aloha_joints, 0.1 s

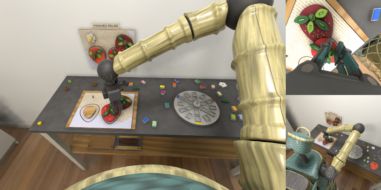R joints 116 19 61 117 105 63 -16, 580 64 71, 0 -1 -100, -97 -24 0, 18. Torso joints 561. Base. Head -8 46. Camera 130 -11 611, 69 -10 -72, -14 -99 0
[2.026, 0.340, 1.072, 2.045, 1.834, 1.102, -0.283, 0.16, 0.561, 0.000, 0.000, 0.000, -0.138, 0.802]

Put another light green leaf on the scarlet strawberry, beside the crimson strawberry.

[2.019, 0.346, 1.068, 2.016, 1.838, 1.108, -0.316, 0.11, 0.561, 0.000, 0.000, 0.000, -0.139, 0.802]
